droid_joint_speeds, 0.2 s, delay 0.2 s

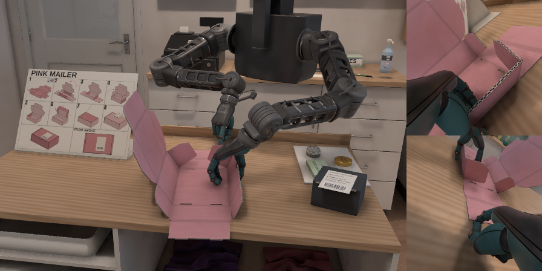R joints 67 20 -92 118 32 -91 87, 398 55 11, -5 -1 -100, 98 18 -5, 0, tips 32 78 94, 29 109 121, 5 41 64, -10 38 59. L joints 61 41 -57 65 92 -68 -51, 651 263 18, -1 2 -100, -44 90 3, 40, tips 15 -19 125, 21 -73 125, 4 -74 125, -12 -75 122. Torso joints 322. Base. Camera 1523 909 547, -72 -61 -34, -65 76 0

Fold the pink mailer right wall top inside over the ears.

[0.00, -0.03, 0.01, -0.06, 0.00, 0.02, -0.02, 1.00, 0.000, 0.000, 0.000, 0.000, 0.000, 0.000, 0.000, 0.000, 0.000, 0.000, 0.000, 0.000, 0.00, 0.00, 0.00, 0.00, 0.00, 0.00, 0.00, 0.59, 0.000, 0.000, 0.000, 0.000, -0.008, 0.000, 0.000, 0.000, 0.000, 0.000, 0.000, 0.000, 0.000, 0.000, 0.000, 0.00]
